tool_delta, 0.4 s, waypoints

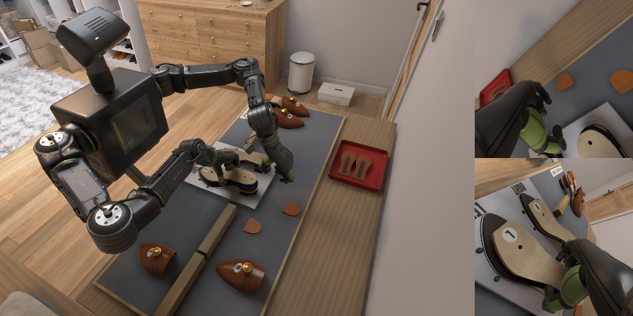R -59 713 657, 30 94 -16, 46 0 89, 31, tips 15 15 110, 15 78 111, 7 45 63, -10 42 56, -22 42 51. L 85 683 619, -21 97 12, -85 -24 46, 27, tips 16 -18 106, 16 -76 108, 6 -44 74, -9 -40 66, -22 -39 59. Base. Camera 775, -3 69 72, 100 5 0

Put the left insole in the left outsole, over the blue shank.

R500499507500503499486t501511498i502490498m500500500r500500500l500500500 L501500500500500500499t500500500i500500500m500500500r500500500l500500500 B500500500
